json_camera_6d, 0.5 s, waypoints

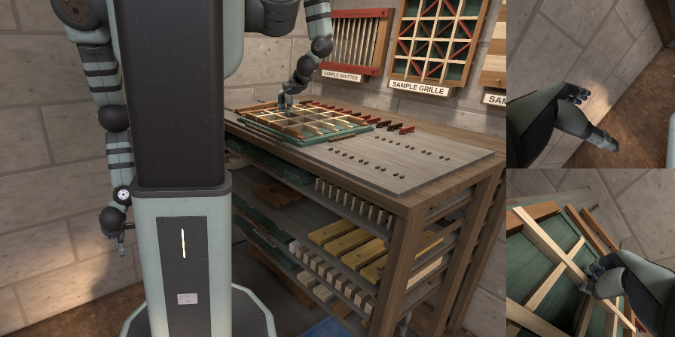R 120 -203 1162, 3 90 44, -50 -36 78, 4, tips 12 31 104, 20 46 105, 4 48 105, -8 36 47. L -443 251 1047, -6 89 46, 50 43 -76, 81, tips 13 10 103, 18 -89 104, 3 -89 105, -11 -90 102. Base. Camera 1150, 3 -92 -40
{"right": {"position": [0.120, -0.203, 1.162], "rotation": [-0.863, 0.243, -0.443, -0.505, -0.363, 0.783], "gripper": 0.004, "thumb": [0.012, 0.031, 0.104], "index": [0.020, 0.046, 0.105], "middle": [0.004, 0.048, 0.105], "ring": [-0.008, 0.036, 0.047]}, "left": {"position": [-0.443, 0.251, 1.047], "rotation": [0.865, -0.178, 0.469, 0.498, 0.425, -0.756], "gripper": 0.081, "thumb": [0.013, 0.010, 0.103], "index": [0.018, -0.089, 0.104], "middle": [0.003, -0.089, 0.105], "ring": [-0.011, -0.090, 0.102]}, "base": [0.000, 0.000, 0.000]}

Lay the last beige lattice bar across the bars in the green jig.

{"right": {"position": [0.120, -0.206, 1.162], "rotation": [-0.863, 0.244, -0.442, -0.504, -0.362, 0.784], "gripper": 0.000, "thumb": [0.013, 0.036, 0.102], "index": [0.020, 0.044, 0.104], "middle": [0.004, 0.045, 0.104], "ring": [-0.008, 0.036, 0.047]}, "left": {"position": [-0.443, 0.251, 1.047], "rotation": [0.865, -0.177, 0.470, 0.498, 0.425, -0.756], "gripper": 0.081, "thumb": [0.013, 0.010, 0.103], "index": [0.018, -0.089, 0.104], "middle": [0.003, -0.089, 0.105], "ring": [-0.011, -0.090, 0.102]}, "base": [0.000, 0.000, 0.000]}
